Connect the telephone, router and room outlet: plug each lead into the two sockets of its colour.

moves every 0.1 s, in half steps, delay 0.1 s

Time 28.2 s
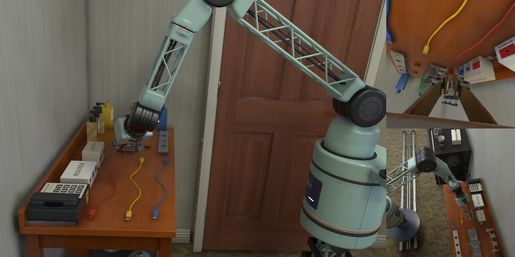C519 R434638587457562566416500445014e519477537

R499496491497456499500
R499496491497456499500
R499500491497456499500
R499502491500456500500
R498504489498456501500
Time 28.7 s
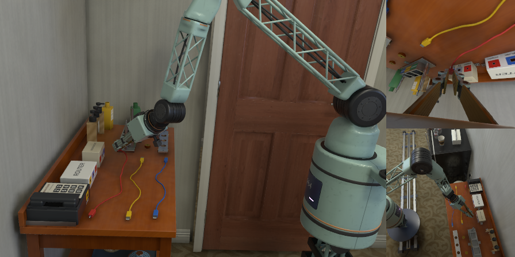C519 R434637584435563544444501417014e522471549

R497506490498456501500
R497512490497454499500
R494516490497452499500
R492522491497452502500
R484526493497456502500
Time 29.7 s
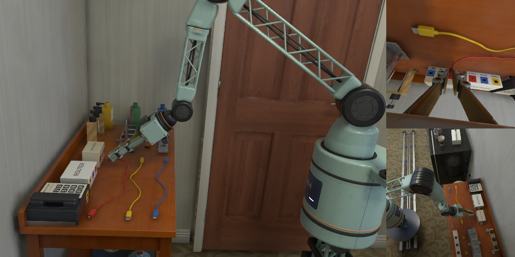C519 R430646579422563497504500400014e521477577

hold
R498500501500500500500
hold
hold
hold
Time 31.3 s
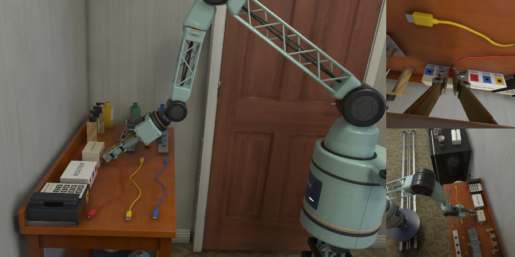C519 R425646578423563496505500400014e520478576

R481500499
R481502499
R477502500
hold
hold
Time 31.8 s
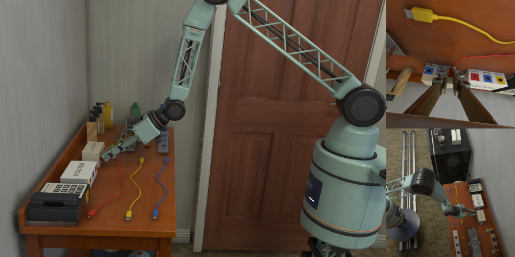C519 R423646578423564496505500400013e519478576

R488502500
R494502501
R498502501
R501502502
R503502501
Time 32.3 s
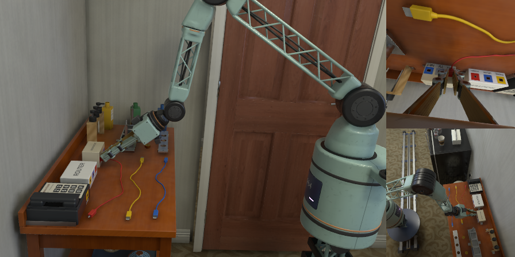C519 R423646578422563496505500400014e519479576

hold
hold
R503500501500500500514
hold
hold
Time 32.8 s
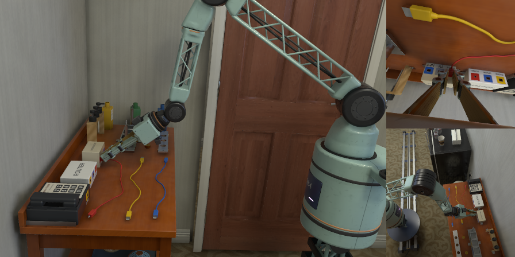C519 R423646578422562495506500400014e519479576

hold
hold
hold
R502498499
R504488500
R511476496500498500500
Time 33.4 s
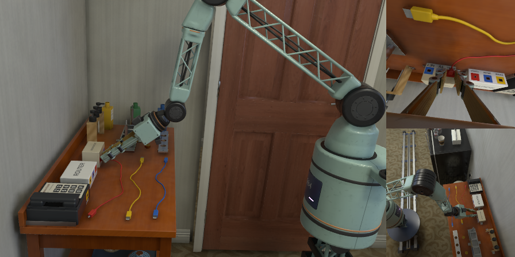C519 R424646578422562496506500400028e520478576

R525462483500492500500
R533458465500482500500
R535462438499468498500
R531476415499458498497
R524486402499452498500
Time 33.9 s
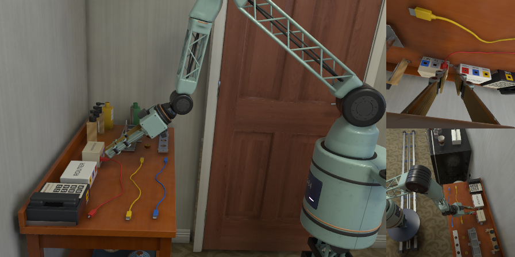C519 R431636568424563483522501402028e526469576

R518492397499450498500
R511494396497448499500
R505496397497448499500
R500502401497448499500
R497506400497448499500
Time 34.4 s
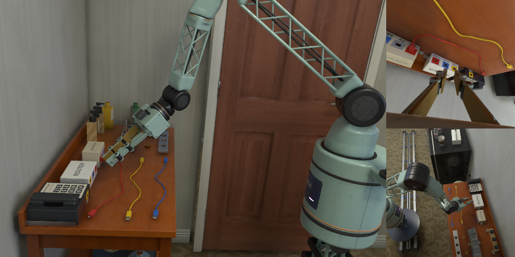C519 R434634543436563456557501418025e526469573

R496512398496450498500
R498516397497450499500
R501520400496450500500
R503524406496454500500
R503526419497460499500
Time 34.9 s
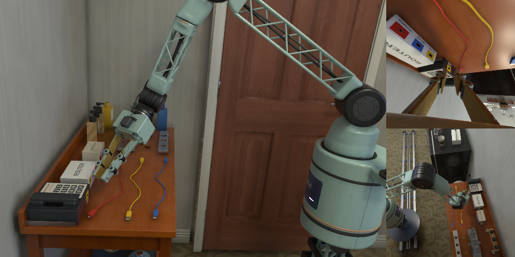C519 R433637516462564433587500451025e518478567

R503522433498468501500
R503516454498478501500
R503510473498488501500
R503504489498494501500
R500502496
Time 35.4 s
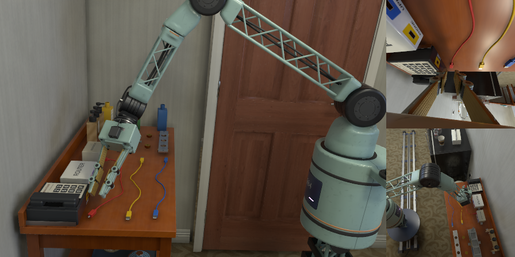C519 R434642500481563425597500476025e512488560

hold
hold
hold
R499504498500502500500
R499510494
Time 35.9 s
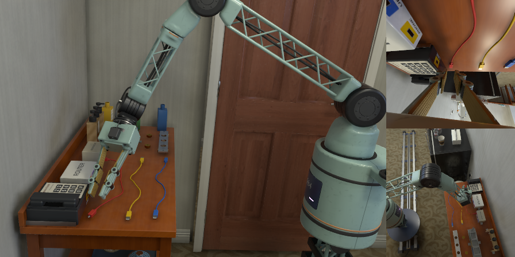C519 R434642500481563425597500476025e511488560

R498520485500502500500
R497526479
R494528478500502500500
R496528481
R496524486
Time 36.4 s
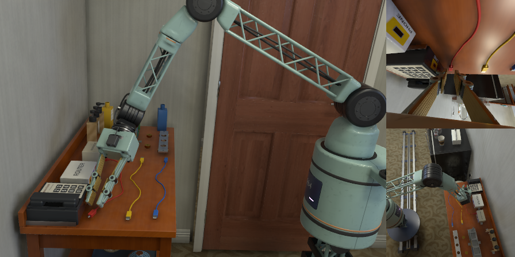C519 R433649495481563425597500475025e509494556

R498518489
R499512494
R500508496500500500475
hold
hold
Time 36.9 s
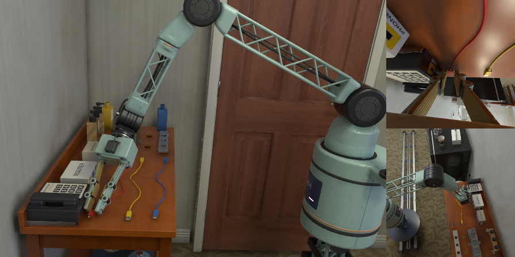C519 R433652493481563425597500475023e507496555

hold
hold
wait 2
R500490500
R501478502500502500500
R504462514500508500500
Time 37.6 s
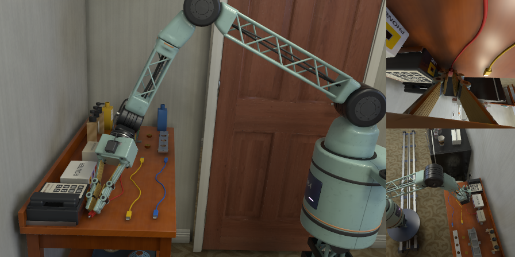C519 R433650493480563425597500475014e508494555

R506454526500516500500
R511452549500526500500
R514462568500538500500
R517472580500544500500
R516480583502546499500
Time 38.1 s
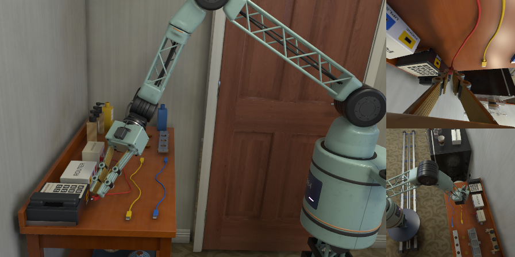C519 R435640504465562430589500455014e516481559

R514486582501548497500
R512490583502548499500
R510496584502548499500
R506500585502550499500
R502506587503550498500
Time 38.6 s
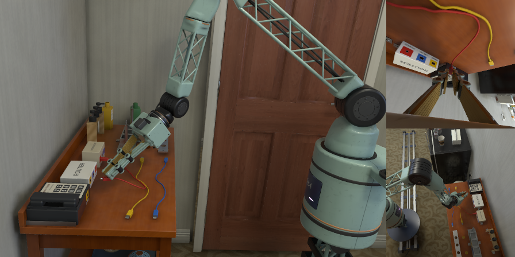C519 R439636529436562454558499419014e524470564

R501514588503550498500
R492522586504550500500
R484526579503548501500
R474530562503540501500
R465530544504532500500
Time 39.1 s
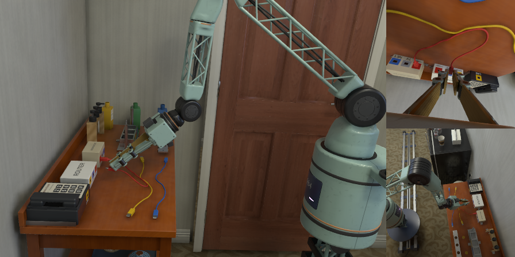C519 R438640550424563481523498403014e523471564

R466522520504522500500
R475514505503514501500
R485506497
hold
R497500499
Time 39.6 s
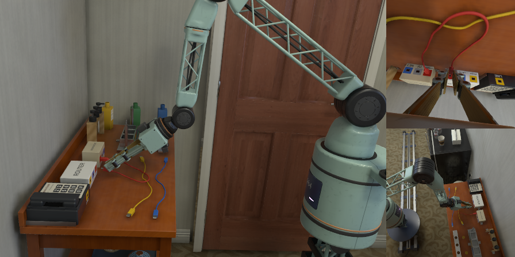C519 R432646556422563495506500400014e519476559

R498500501500500500500
hold
hold
hold
R495498499501500495500
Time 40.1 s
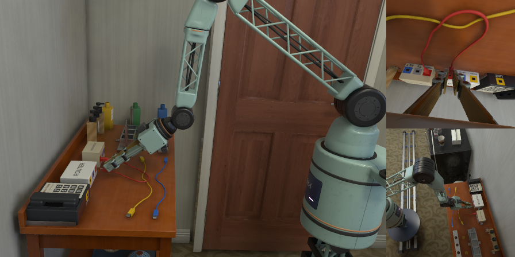C519 R432646556422563496506500400014e519477558

R490496499500500488500
R490494499501500486500
R491494501501500486500
R491496501501500486500
R490496499501500486500
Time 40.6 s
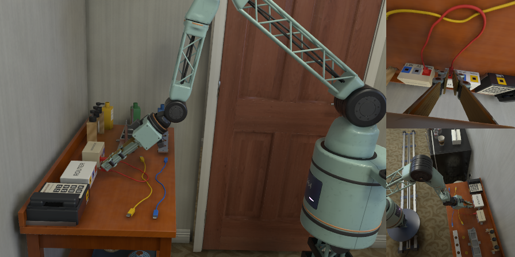C519 R429645556430571496505500400014e522472557

R490496499501500490500
R490496499501500495500
R488498500
R488498500
R490502499
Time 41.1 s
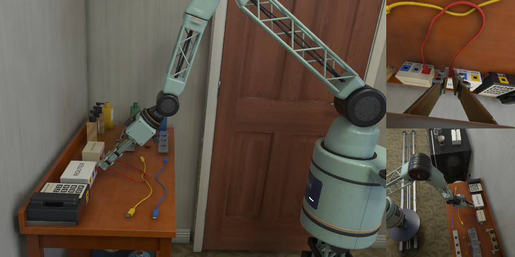C519 R426644556434575496506500400014e523470557

R488500500
R486500499
R481498499
R481500499499500503500
R478500499
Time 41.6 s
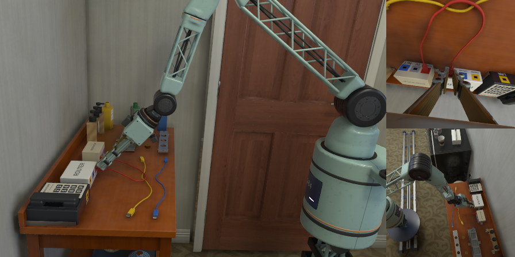C519 R425644555435576496506500400013e523470557

R479500500
hold
R491500501
R493500500
R496500500
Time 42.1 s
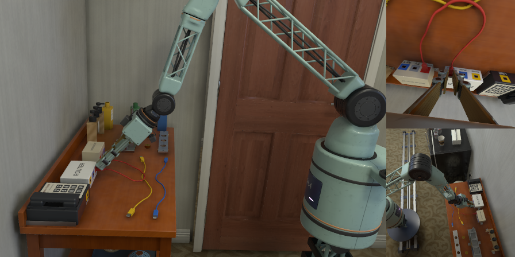C519 R424644555434575496506500400013e523471557

R500500500
R501500502
hold
hold
R500498500502500499514
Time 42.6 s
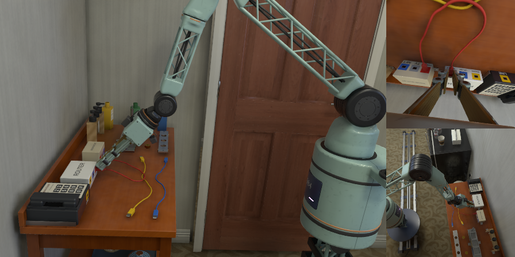C519 R424644556434575496506499400013e522471557

hold
hold
hold
R502498499
R505488501
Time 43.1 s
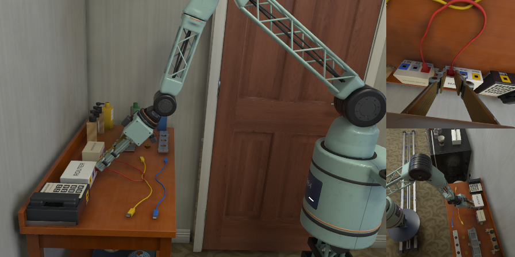C519 R424644556434575496506500400028e523471557

R514474496500498500500
R529462486500490500500
R541460471499478503500
R545470455498464504500
R548484439498454504500
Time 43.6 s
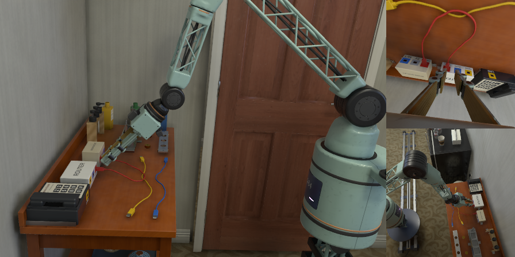C519 R432635550433573487521501402028e529462558

R551494428496448505500
R553496425494444506500
R555502424493442504500
R555504424490442503500
R553508425490442503500
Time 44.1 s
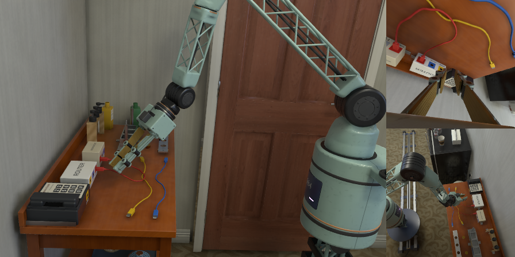C519 R446634530444570455563502423028e529463564

R553514425490442503500
R553520425489442502500
R551526428491444501500
R546528436491450501500
R540524446491458501500
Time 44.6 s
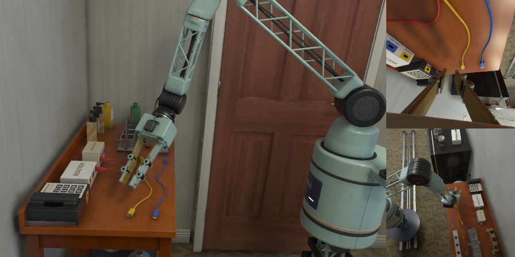C519 R458638512467566432591501458028e524470565

R527520463493470500500
R517514478495480499500
R507506489497490499500
hold
hold
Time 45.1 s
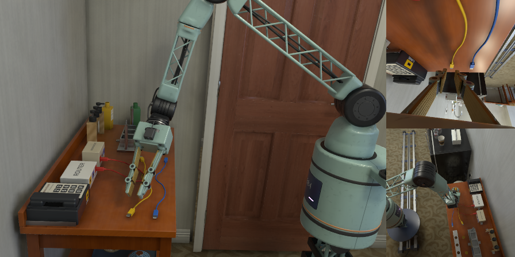C519 R464642505482563425597500476028e519477564

R500502500
hold
hold
hold
R500508496500498500500
R498516489
